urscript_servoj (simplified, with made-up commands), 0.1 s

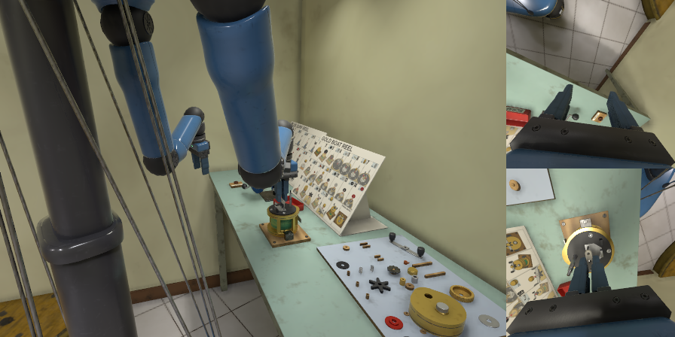R joints -39 25 75 0 -100 -29, 473 104 135, 0 0 -100, -93 38 0, 11. L joints 43 7 105 0 -104 -45, 390 504 163, 11 10 -99, 2 99 10, 64. Torso joints 787. Base. Camera -166 -581 527, 58 76 -30, 79 -61 -3
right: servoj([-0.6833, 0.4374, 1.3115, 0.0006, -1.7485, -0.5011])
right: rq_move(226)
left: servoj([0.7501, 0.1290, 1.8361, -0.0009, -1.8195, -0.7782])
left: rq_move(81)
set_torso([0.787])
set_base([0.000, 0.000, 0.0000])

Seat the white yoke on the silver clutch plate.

right: servoj([-0.6818, 0.4398, 1.3005, 0.0005, -1.7400, -0.5024])
right: rq_move(234)
set_base([0.000, 0.000, 0.0002])
